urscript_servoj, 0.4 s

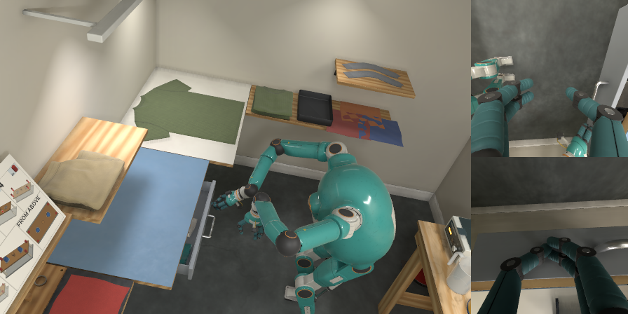R joints 88 41 -85 92 19 -65 5, 645 -79 732, 75 1 -66, -1 100 0, 0, tips 0 -5 145, 12 4 146, -12 3 145. L joints 113 73 -90 123 -90 74 74, 447 182 862, 9 0 -100, 100 0 9, 50, tips 0 34 145, 12 -33 147, -12 -33 147. Torso joints 403. Base. Camera 528 1424 2351, 3 -77 -64, -98 -14 13
servoj([1.5356, 0.7200, -1.4874, 1.6129, 0.3233, -1.1362, 0.0939]) # right
rq_move(255) # right
set_thumb([0.000, -0.005, 0.145]) # right
set_index([0.012, 0.004, 0.146]) # right
set_middle([-0.012, 0.003, 0.145]) # right
servoj([1.9763, 1.2739, -1.5678, 2.1399, -1.5772, 1.2862, 1.2963]) # left
rq_move(154) # left
set_thumb([0.000, 0.034, 0.145]) # left
set_index([0.012, -0.033, 0.147]) # left
set_middle([-0.012, -0.033, 0.147]) # left
set_torso([0.403])
set_base([0.000, 0.000, 0.0000])

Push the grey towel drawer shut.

servoj([1.5438, 0.6864, -1.4934, 1.5071, 0.2949, -1.0709, 0.0908]) # right
set_thumb([0.000, -0.003, 0.144]) # right
set_index([0.012, 0.002, 0.146]) # right
set_middle([-0.012, 0.001, 0.145]) # right
servoj([1.9760, 1.2737, -1.5679, 2.1389, -1.5770, 1.2859, 1.2954]) # left
set_thumb([0.000, 0.035, 0.146]) # left
set_index([0.012, -0.033, 0.146]) # left
set_middle([-0.012, -0.032, 0.147]) # left
